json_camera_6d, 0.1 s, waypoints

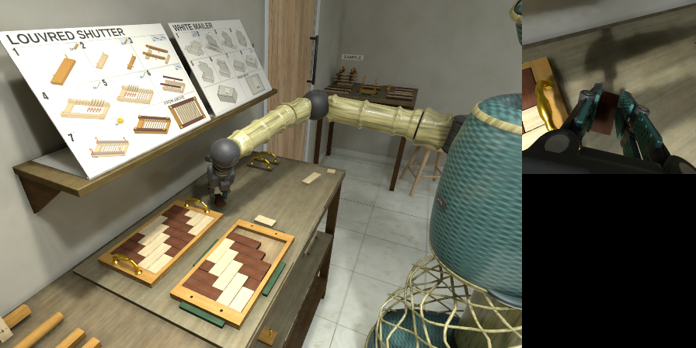R -153 65 1088, -21 54 81, 91 -19 36, 32. Camera 634, 0 -88 -47
{"arm": {"position": [-0.153, 0.065, 1.088], "rotation": [-0.348, -0.819, 0.456, 0.913, -0.186, 0.363], "gripper": 0.032}}

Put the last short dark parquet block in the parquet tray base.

{"arm": {"position": [-0.123, 0.060, 1.027], "rotation": [-0.504, -0.779, 0.374, 0.811, -0.276, 0.516], "gripper": 0.023}}
